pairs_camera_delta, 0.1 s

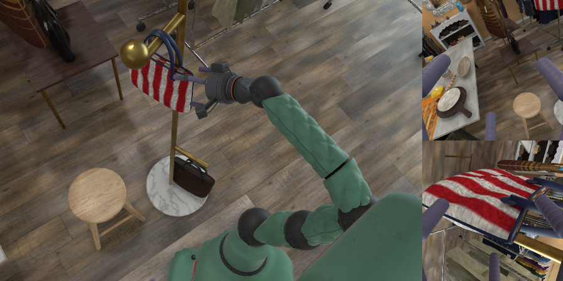R -62 -157 971, -77 -18 61, -59 -16 -79, 102. L -181 326 754, -47 -77 43, 88 -40 24, 102. Camera 2285, 12 -40 -91

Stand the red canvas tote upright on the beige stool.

R: position x=-25 y=-6 z=+20 rotation rx=+0.1 ry=+0.0 rz=+0.0 grip=+1 | L: position x=+0 y=+0 z=+0
